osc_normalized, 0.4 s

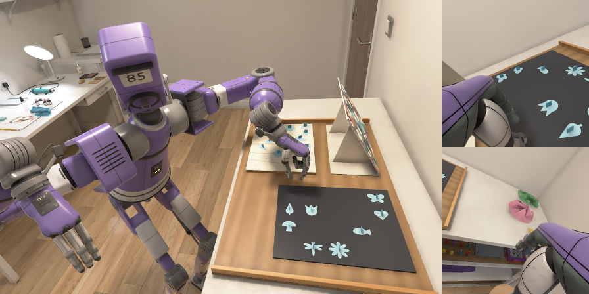R 316 -367 1117, 0 0 -100, 100 0 0, 96, tips 15 -12 123, 21 106 124, 4 106 125, -13 107 122. L 484 229 960, 14 -25 -96, -91 -42 -3, 8, tips 15 -31 125, 15 -63 125, 6 -44 74, -10 -40 66. Camera 849 -427 1587, -61 57 -55, 74 66 -13

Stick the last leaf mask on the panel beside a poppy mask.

[0.000, 0.000, 0.000, 0.000, 0.000, 0.000, -1.00, 0.000, 0.000, 0.000, 0.000, 0.000, 0.000, 0.000, 0.000, 0.000, 0.000, 0.000, 0.000, 0.106, -0.372, -0.034, 0.041, 0.010, 0.313, 0.84, 0.000, 0.000, 0.000, 0.000, 0.000, 0.000, 0.000, 0.000, 0.000, 0.000, 0.000, 0.000]
